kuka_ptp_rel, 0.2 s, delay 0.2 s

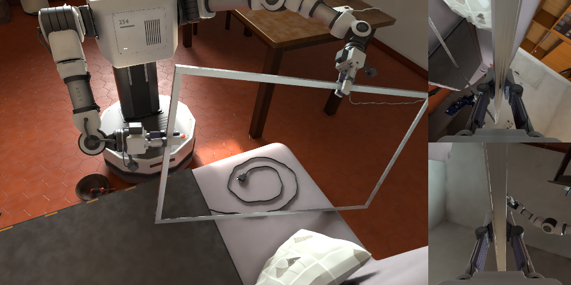R joints 119 4 76 -89 78 28, 699 -66 841, 21 97 -10, -95 18 -26, 14. L joints 121 33 38 51 -69 -156, 774 456 927, 63 -65 -42, 59 4 81, 12. Torso joints 405. Camera 1263 -254 1465, -59 33 -73, 43 90 7

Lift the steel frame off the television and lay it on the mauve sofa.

R: GRIP(6.0)
L: PTP_REL {A1 -0.22, A2 -0.21, A3 -0.66, A4 -0.52, A5 -0.32, A6 0.58}
L: GRIP(22.1)
